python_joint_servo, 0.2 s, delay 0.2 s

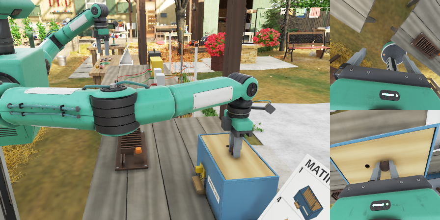R joints 95 34 -95 54 -85 91 24, 771 -351 170, 0 0 -100, -8 -100 0, 25. L joints 164 81 -129 116 115 -116 57, 382 461 381, 0 0 -100, 34 -94 0, 110. Torso joints 610. Base. Camera 410 -1004 576, 20 92 -35, 98 -21 -1
right.servo_j([1.654, 0.593, -1.657, 0.937, -1.492, 1.580, 0.425])
right.gripper.move(0.025)
left.servo_j([2.862, 1.416, -2.254, 2.021, 2.006, -2.025, 0.994])
left.gripper.move(0.110)
torso.move(0.610)
base.move(0.000, 0.000, 0.000)

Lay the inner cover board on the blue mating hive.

right.servo_j([1.654, 0.593, -1.657, 0.935, -1.492, 1.581, 0.432])
right.gripper.move(0.038)
